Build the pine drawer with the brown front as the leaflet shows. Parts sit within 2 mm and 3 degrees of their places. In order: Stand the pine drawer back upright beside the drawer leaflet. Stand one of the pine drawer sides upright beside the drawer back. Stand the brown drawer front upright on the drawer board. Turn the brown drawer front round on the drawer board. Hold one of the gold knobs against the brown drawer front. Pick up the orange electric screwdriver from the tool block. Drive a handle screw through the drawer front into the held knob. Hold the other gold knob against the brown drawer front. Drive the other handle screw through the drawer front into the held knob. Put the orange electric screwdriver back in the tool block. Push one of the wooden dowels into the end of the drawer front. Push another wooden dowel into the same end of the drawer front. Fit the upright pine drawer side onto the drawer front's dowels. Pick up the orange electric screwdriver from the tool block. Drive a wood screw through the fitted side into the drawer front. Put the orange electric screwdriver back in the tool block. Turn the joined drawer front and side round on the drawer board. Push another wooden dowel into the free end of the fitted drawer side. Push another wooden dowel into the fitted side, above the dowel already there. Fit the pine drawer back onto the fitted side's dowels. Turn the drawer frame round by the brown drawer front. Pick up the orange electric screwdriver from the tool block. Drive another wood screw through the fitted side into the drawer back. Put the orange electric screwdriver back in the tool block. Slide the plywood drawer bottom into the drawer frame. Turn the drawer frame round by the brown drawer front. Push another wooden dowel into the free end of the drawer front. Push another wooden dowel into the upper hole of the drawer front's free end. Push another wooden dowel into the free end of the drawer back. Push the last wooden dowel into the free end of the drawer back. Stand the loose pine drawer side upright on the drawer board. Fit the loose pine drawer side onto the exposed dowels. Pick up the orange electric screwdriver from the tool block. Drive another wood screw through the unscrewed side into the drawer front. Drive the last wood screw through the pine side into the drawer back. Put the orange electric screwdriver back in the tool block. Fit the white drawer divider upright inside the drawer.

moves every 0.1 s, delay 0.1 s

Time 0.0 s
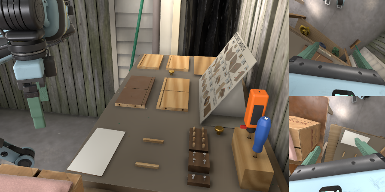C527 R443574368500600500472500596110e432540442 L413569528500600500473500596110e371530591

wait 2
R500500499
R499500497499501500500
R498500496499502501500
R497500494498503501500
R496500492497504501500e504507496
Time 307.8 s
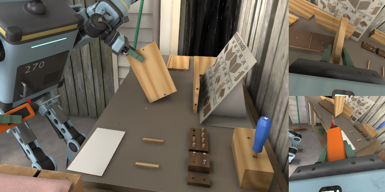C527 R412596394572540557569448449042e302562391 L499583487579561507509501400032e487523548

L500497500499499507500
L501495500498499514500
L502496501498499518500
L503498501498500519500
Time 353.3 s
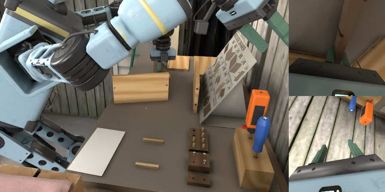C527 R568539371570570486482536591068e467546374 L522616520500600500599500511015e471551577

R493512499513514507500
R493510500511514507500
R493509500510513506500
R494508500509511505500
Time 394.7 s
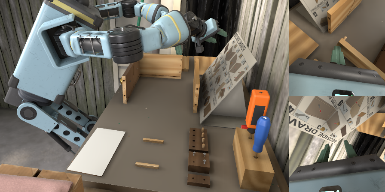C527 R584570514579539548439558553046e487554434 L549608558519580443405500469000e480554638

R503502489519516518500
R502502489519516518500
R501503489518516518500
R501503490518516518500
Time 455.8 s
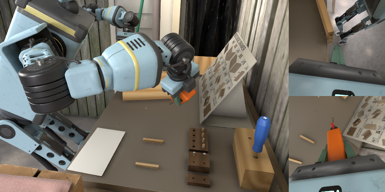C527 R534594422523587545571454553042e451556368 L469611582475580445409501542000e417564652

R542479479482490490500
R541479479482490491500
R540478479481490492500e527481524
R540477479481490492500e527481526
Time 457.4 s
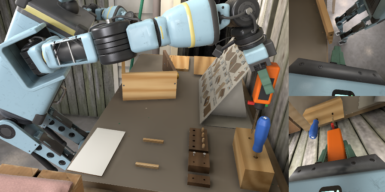C527 R583574396547588489525499597042e482542398 L469611582475580445409501542000e417564652

hold
hold
L500500500
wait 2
R499502500500500499500
R499506500
R499507499
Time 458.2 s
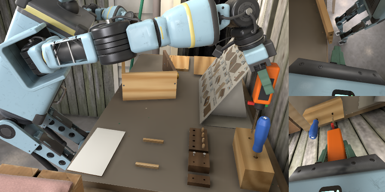C527 R583575396547588489526499597042e482542398 L469611582475580445409501542000e417564652

R500507499
R500506500
R500506501
R499506500
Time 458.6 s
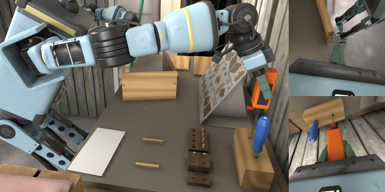C527 R583578396547587489526499597042e481544396 L469611582475580445409501542000e417564652

R499508500
R500514500
R500523500499500500500
R500527499
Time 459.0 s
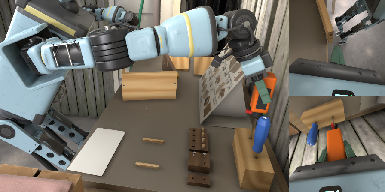C527 R583583396547587489525498597042e481546395 L469611582475580445409501542000e417564652

R500526499e499507496
R500520499
R500512499
R500506499
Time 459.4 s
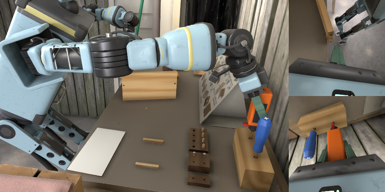C527 R583594396547588489526498597042e481549393 L469611582475580445409501542000e417564652

hold
hold
R500501499499500499526 L508501501500510493500
R499498499 L517502503499519485500
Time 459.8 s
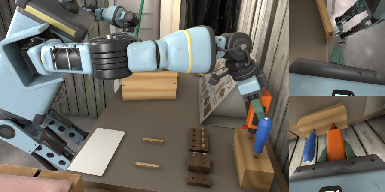C527 R583595396547588489526498597042e481550393 L469611583475580445409501542000e417564652

R493486500 L521503503498524482500
R486473504499500500500 L520503504499524482500
R481465505 L519503504499524482500
R480464505 L520502504499524482500
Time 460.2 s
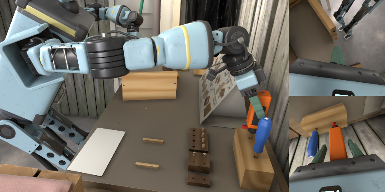C527 R580589397548587488526499597068e478548390 L477612584478584451429521568000e424562651

R479461505e486482492 L521502503499524483500e513492497
R477458506e485480493 L521503503499524483500e512492497
R475455508499499501500 L520502503499524483500e511495497
R474458511498496501500e491487496 L520503504499524484500
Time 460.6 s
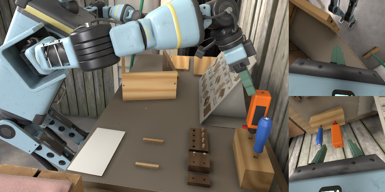C527 R571573399548587488526499597068e472540386 L486613585484588456465537586000e430560650

R479470521494487502500e495494498 L521502504500525484500
R485485530490479504500e501496503 L520502503501526484500
R492500534488474505500 L520502503502526485500
R496510534488473505500 L520503504502525486500
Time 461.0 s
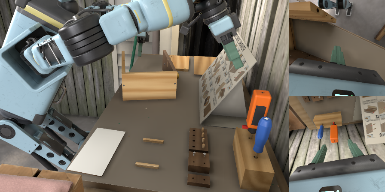C527 R562559408547587489508508599068e469537386 L495614587489591461508540591000e435559648

R499515533488473505500 L521502504502525486500
R499515533487473505500 L521502504502526486500
R499516533487473505500 L520502504503526486500e512497494
R499516532488473504500 L520502504503526486500e511497495
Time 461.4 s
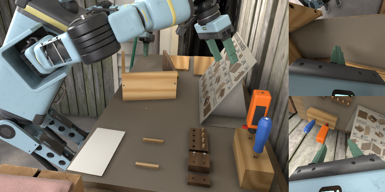C527 R560564422545589491467525591068e473537389 L504615588495594466549532581000e440559646

R500516532488473504500 L521502503503527487500e511498495
R499516532488473504500 L520503503504527487500e512499494
R500516533488473504500e511498515 L521502504504527488500
R499516533489473504500 L520502504505527489500
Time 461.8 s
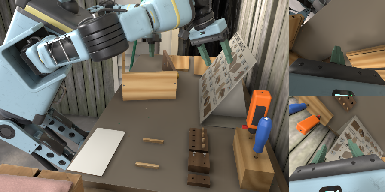C527 R560571436543590493433537565068e477537394 L512616590501596472582516555000e445558644

R499515533489473504500 L520502503506527489500
R499516532489473504500 L520503503506527489500
R500515533489472503500 L521501504506527489500
R499516533490472503500e511501518 L520502504506527490500
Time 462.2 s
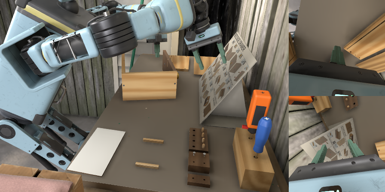C527 R560578450540592494412540526068e483538401 L521617591506597478598498519000e451558641

R499515533490472503500 L520502503507527490500
R499515532489472503500 L521502504507527491500
R499516533489472503500 L521501504507527491500e512497492
R500516532490472503500 L520502504508527492500
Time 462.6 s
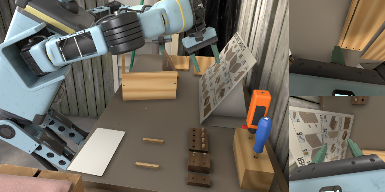C527 R560585464537593496409536481068e488539410 L530617593512598483596484478000e456559638

R499515532491472503500 L520501504509528492500
R499515532491472502500 L520502504509528493500
R499515533490472502500e508504524 L520502503509527493500
R499516533490472502500e508503527 L520502503510527494500
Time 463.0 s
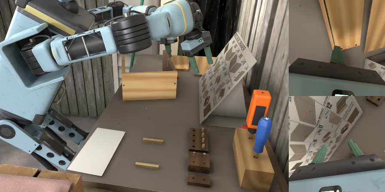C527 R560591478535594498424527441068e492542419 L539618595517598489577480439000e460558634

R499515533491472502500e507505526 L520502504510527494500
R499516532492471502500e507509524 L520502504510527494500
R499515532491471502500e507509528 L521501504511527494500
R499515533491471502500e505510528 L521501503511527494500
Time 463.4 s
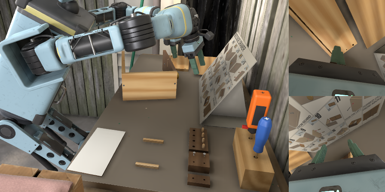C527 R559598492532595500455515412068e496544431 L547619596523597495544485412000e465559630

R499516533491472502500e504509531 L520502504511527495500
R499515530492474501500 L519501503510526495500
R499509519495483501500 L512501501506516497500
L504501501
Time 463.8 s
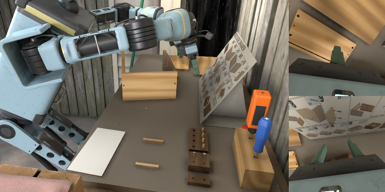C527 R559605506529596500495502400068e498548444 L556620598529596500505499400000e469559626

L500499500500501499500
L500499500500500499500
hold
hold
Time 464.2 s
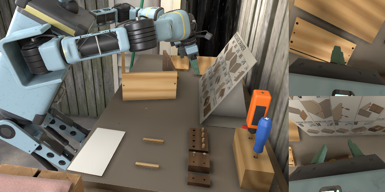C527 R559605507529596501500500400068e498549445 L557620598531595500500500400000e469560626

B501502499
R500500500 B501506498
B502510497
B503514495
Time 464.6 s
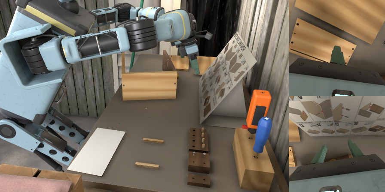C527 R559605508529596501500501400068e498549446 L558620599531595500500500400000e470560627

B505518494
B506522492
B506525491
B506528490
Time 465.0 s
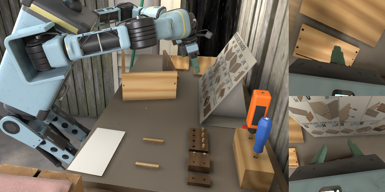C527 R561605513529596500498501400068e498549452 L561620604531595500498500400000e473560633

B507530489
B508533488
B509535488
B510536487
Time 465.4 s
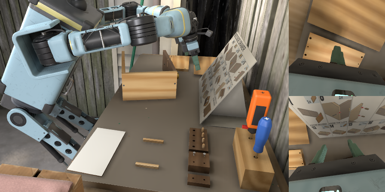C527 R563605521529596499494501400068e499549461 L567620611531595499495500400000e480560643

B510537486
B510538486
B509539486
B509539487
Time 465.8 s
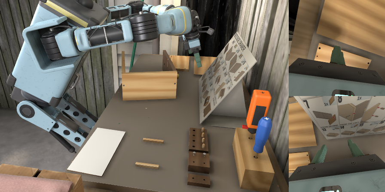C527 R567605531529596498490501400068e500549473 L575620621531595497491500400000e489560656

B509538487
B510537487
B509535487
B508533488
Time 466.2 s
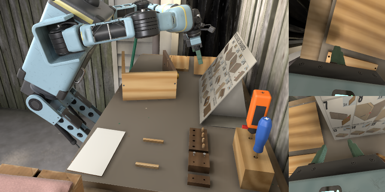C527 R571605540529596497486501401068e502549486 L582620630530595496487500401000e498560669

B508531489
B507529489
B506526490
B506522492
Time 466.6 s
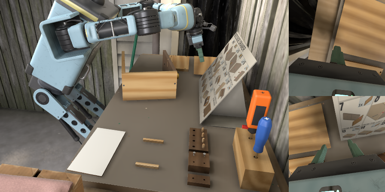C527 R575605548529596496483501401068e504549496 L589620637530595495483500401000e506560679

B505518494
B504515495
B502511496
B501507497
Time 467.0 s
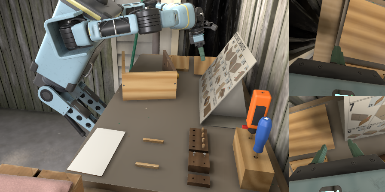C527 R577605552529596495481501402068e505549502 L593620641530595495482500402000e511560685

hold
hold
hold
hold
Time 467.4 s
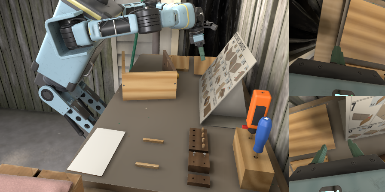C527 R577605552529596495481501402068e505549503 L593620641530595494481500402000e512560686

hold
R500515501500500500460 L502503501500501501500
R501531502500500500460 L503504501
R501539503499500500460 L502504500
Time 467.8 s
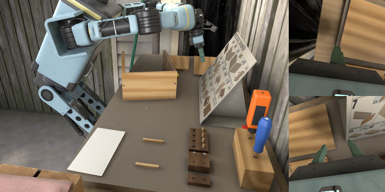C527 R577610553528596495481501402061e506550503 L593620642529595494481500402000e512560686

R502534503499500499460 L501501500
R500521502500500499461
hold
hold
